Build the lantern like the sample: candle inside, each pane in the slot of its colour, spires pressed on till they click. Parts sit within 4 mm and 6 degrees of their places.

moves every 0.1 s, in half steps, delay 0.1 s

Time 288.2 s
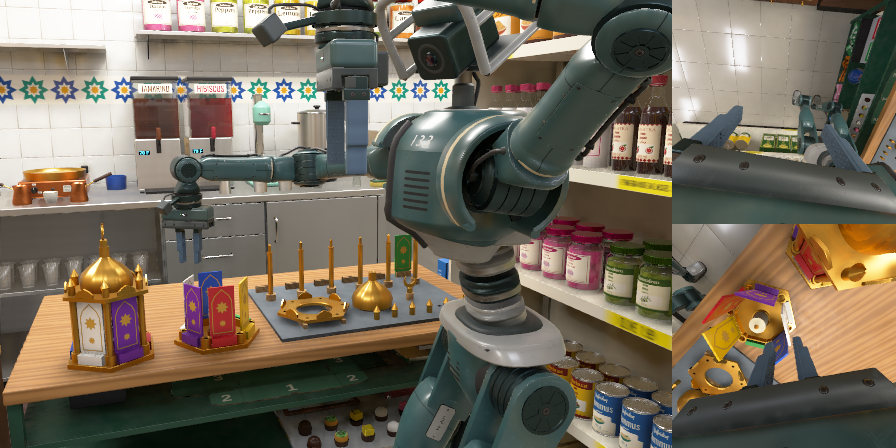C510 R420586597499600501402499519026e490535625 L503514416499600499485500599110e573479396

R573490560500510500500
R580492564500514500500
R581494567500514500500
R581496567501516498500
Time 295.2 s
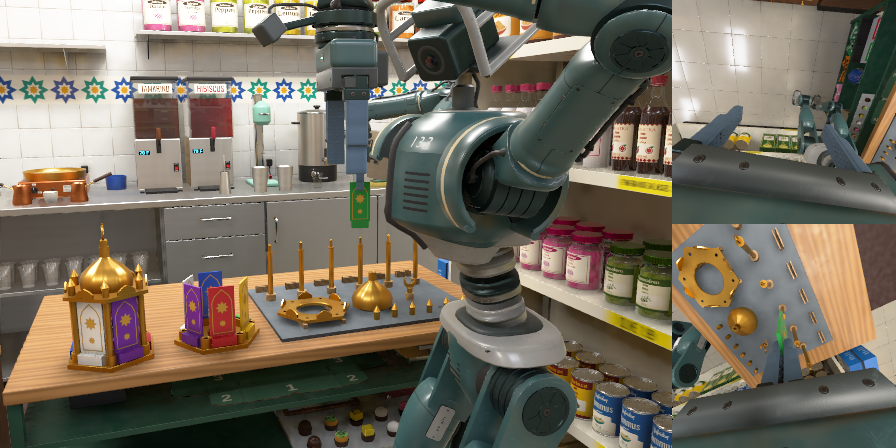C510 R522557677501600501498499600003e582494633 L503514416499600499485501599110e573479397

R423510428498524499500
R422512430499526502500
R424514431499526502500
R424518431499524502500
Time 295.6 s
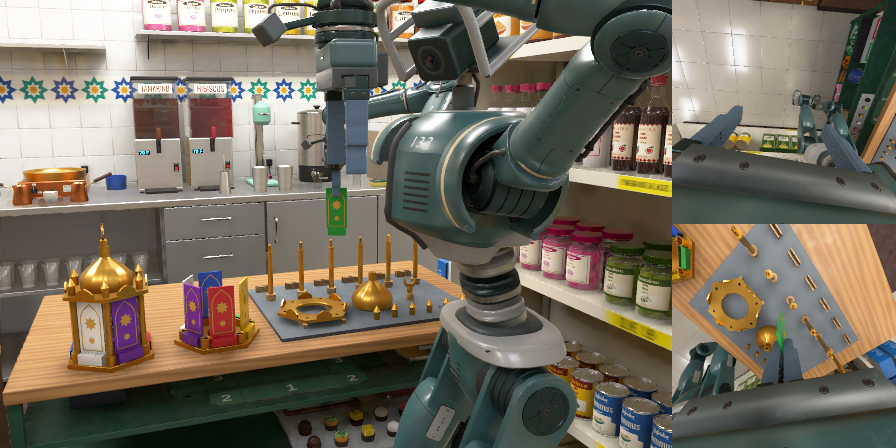C510 R505559661501600500517499599003e574492636 L503514416499600499485501599110e573479397

R422520430500524500500
R422520430500526500500
R424522431499524502500
R426524432499522502500
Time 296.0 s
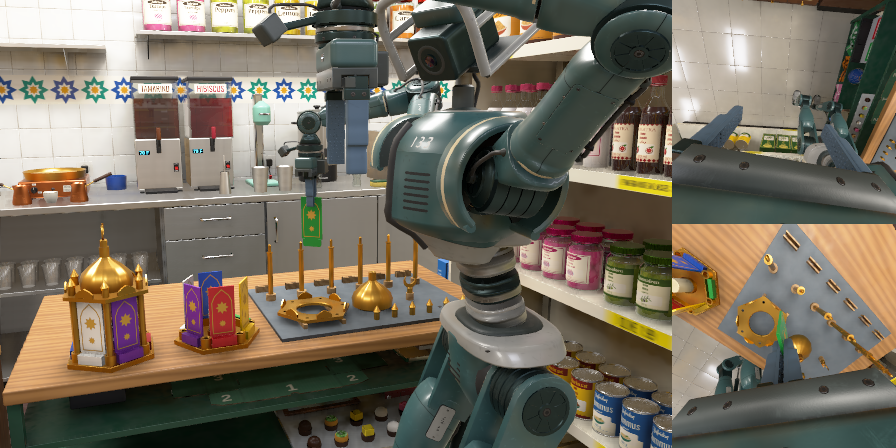C510 R487563646501600501535499594003e560493641 L503514416499600499485501599110e573479397

R426524432500522500500
R426528432500522500500
R425530433499520502500
R429532435499516502500
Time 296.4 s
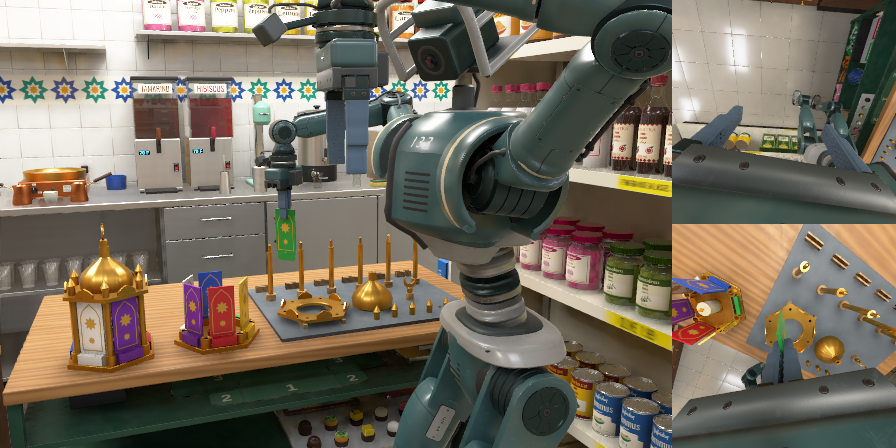C510 R471569630501600501550499586003e543503646 L503514416499600499485501599110e573479397

R434536439500516500500
R435542442500514500500e411656479
R434550439499512502500e416624462
R439556443499508502500
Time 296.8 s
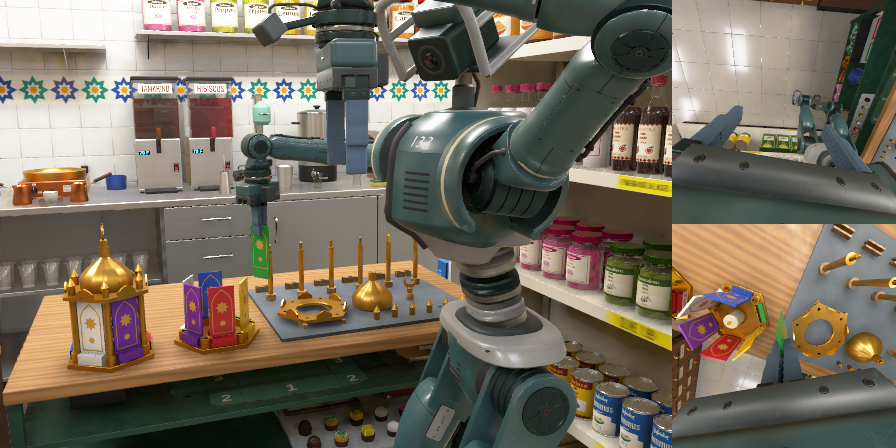C510 R454578615501600500562500579003e519539644 L503514416499600499485501599110e573479396

R452562453500506500500
R469558470
R484550485
R496530494499500502500
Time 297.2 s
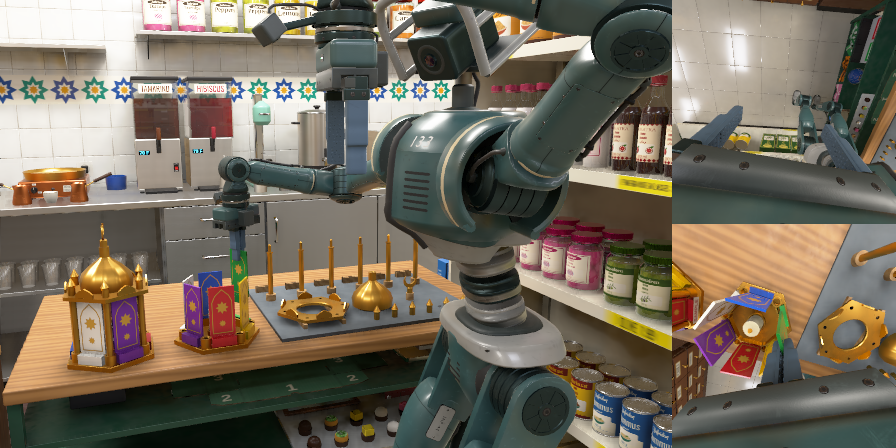C510 R445590607501600500565499576003e512549638 L503514416499600499485501599110e573479396

R499510497
R500500500
hold
hold
R500506500
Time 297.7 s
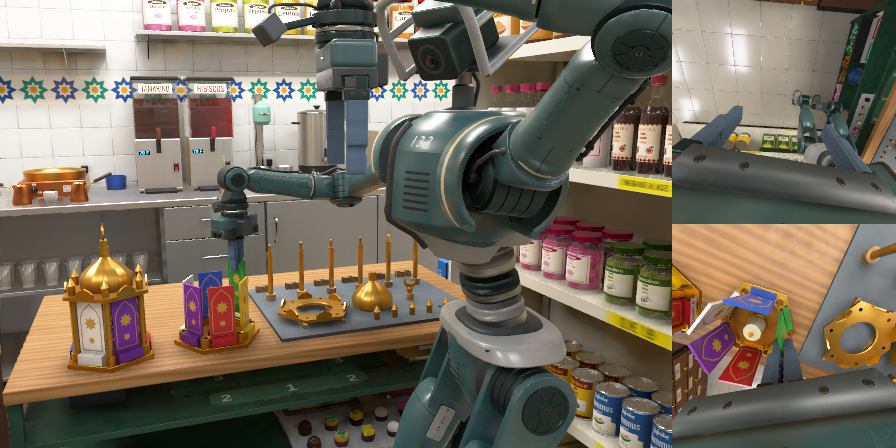C510 R444594606500600500565500576003e512550637 L503514416499600499485501599110e573479396

R500512500
R500514500
R500514500
R500514500
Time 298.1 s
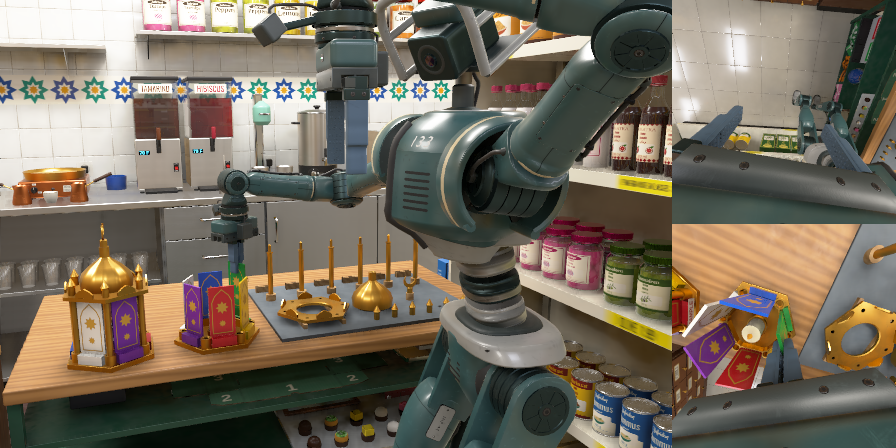C510 R444596606500600500565500576003e512551637 L503514416499600499485501599110e573479396

R500516500
R500516500
R500516500
R500516500
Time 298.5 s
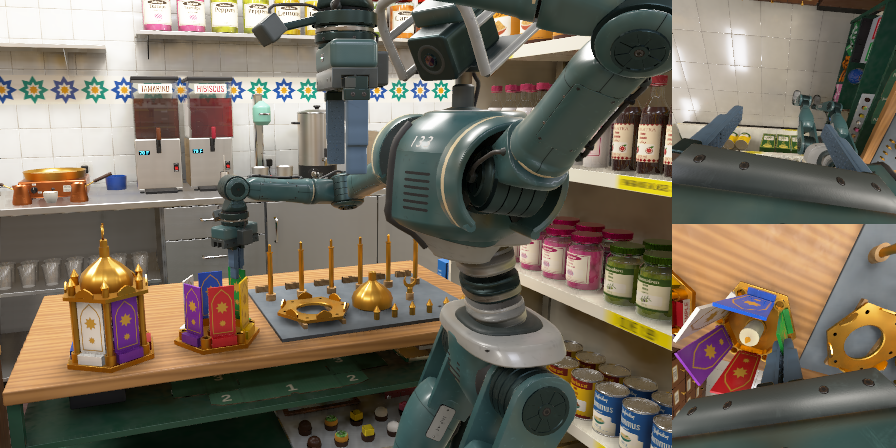C510 R444600606500600500565500576003e513552637 L503514416499600499485501599110e573479396

R500516500
R500510500
hold
hold
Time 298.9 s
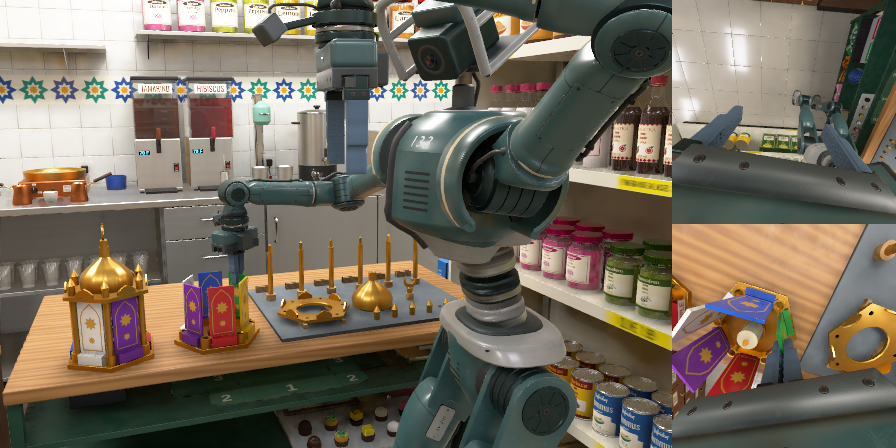C510 R444602606500600500565500576003e513552637 L503514416499600499485501599110e573479396

R500502500500500500517
hold
R500500500
hold
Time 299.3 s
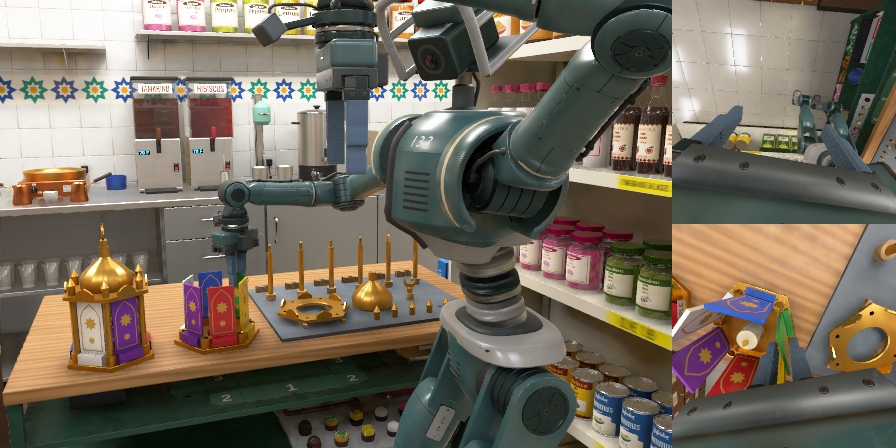C510 R444603606500600500565500576020e513553637 L503514416499600499485501599110e573479396

hold
hold
hold
hold
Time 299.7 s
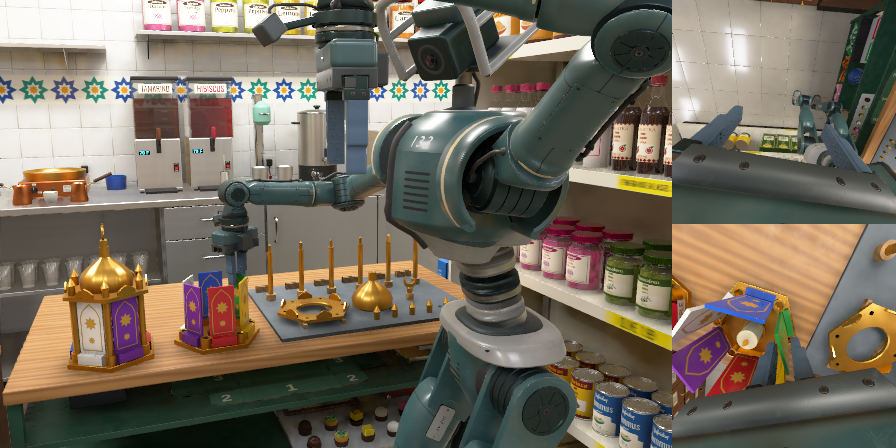C510 R444602606500600500565500576020e513553637 L503514416499600499485501599110e573479396

hold
hold
hold
R500472500
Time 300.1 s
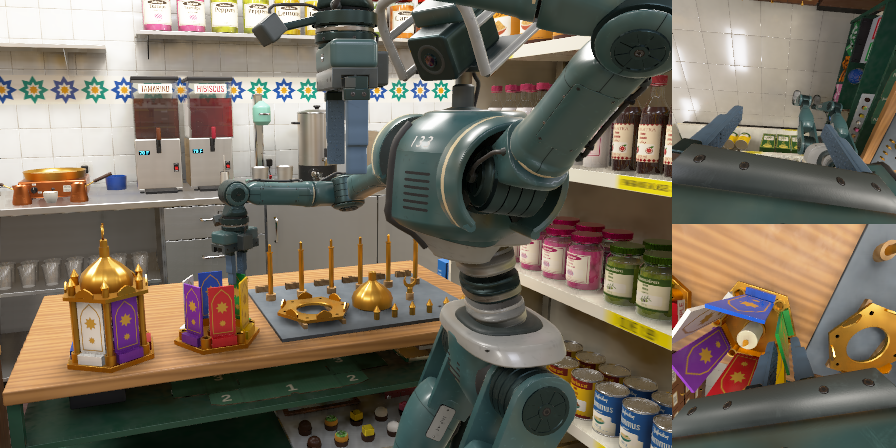C510 R444602606500600500565500576020e513553637 L503514416499600499485501599110e573479396

R500444500
R501430507500498500500
R506430517500494500510
R513450538500486500500
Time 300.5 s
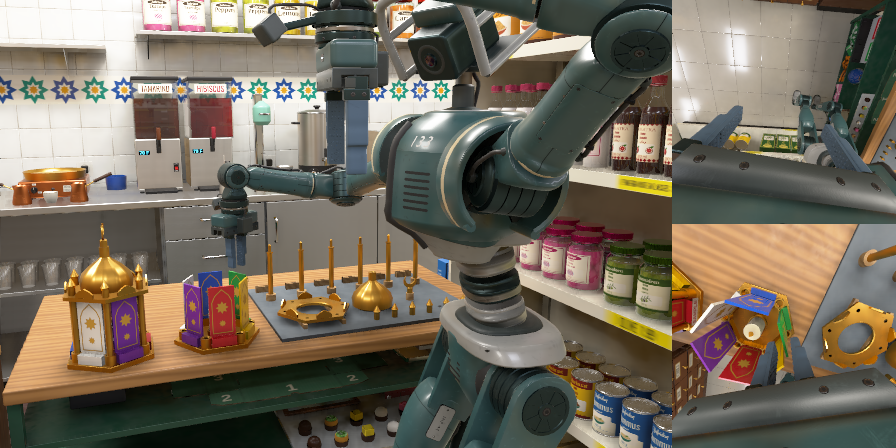C510 R444590607500600500564500577020e512550637 L503514416499600499485501599110e573479396

R516474556501476498500
R518488563501470498500
R518496561500466500500
R518500557500464500500
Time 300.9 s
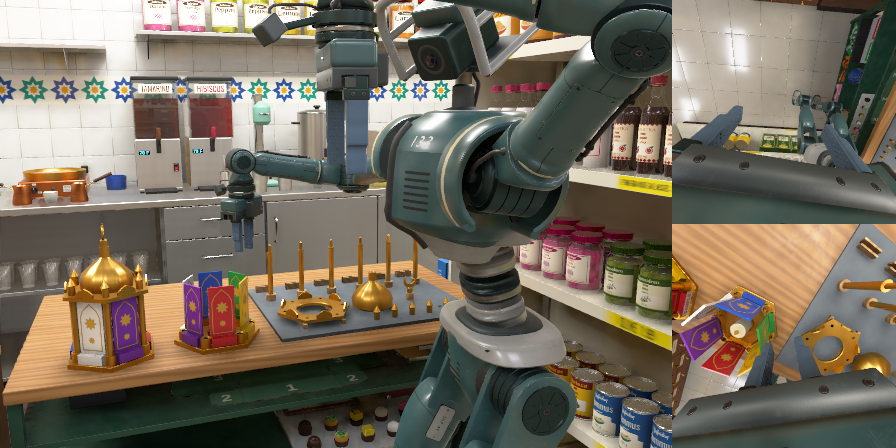C510 R449585621500600500545500589030e520540644 L503514416499600499485501599110e573479396

R517500554500462500500
R515502554500462500500
R516500552500464500500
R516500552500464500500
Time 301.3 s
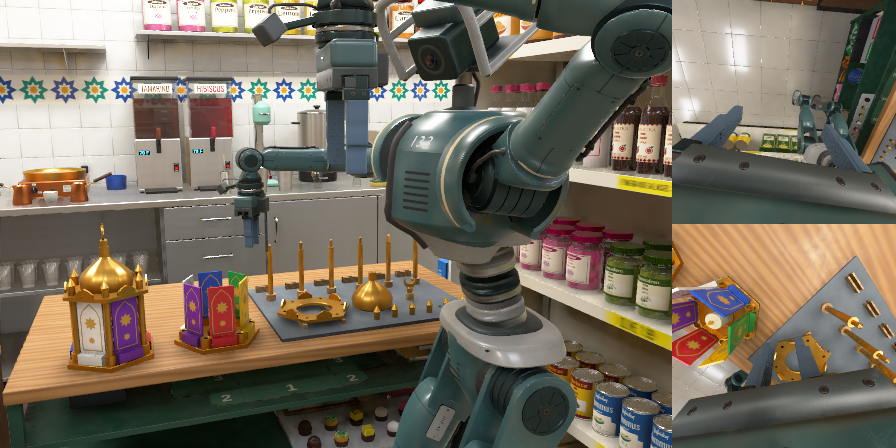C510 R452585631500600500521500598030e525533646 L503514416499600499485501599110e573479396

R516500552500462500500
R515502554500462500500
R516502556500464500500
R518504561502464501500
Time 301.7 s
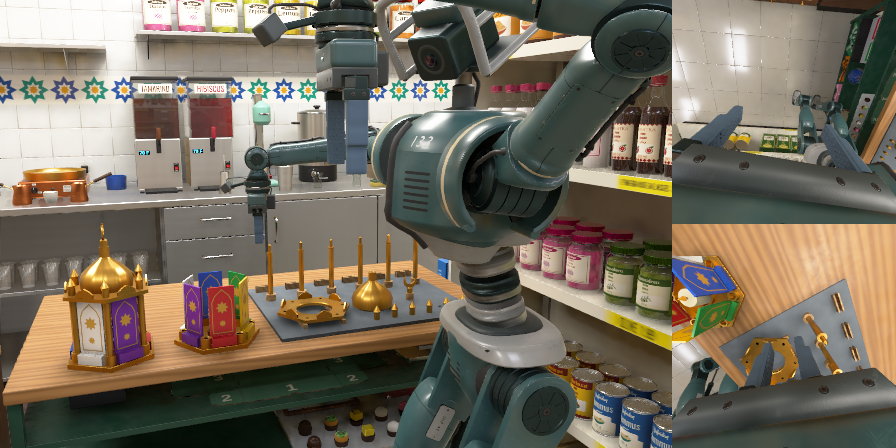C510 R456585644500600500489501599030e530521648 L503514416499600499485501599110e573479396

R519504566502466501500
R518508557500476500500
R514510540500486500500
R507508520
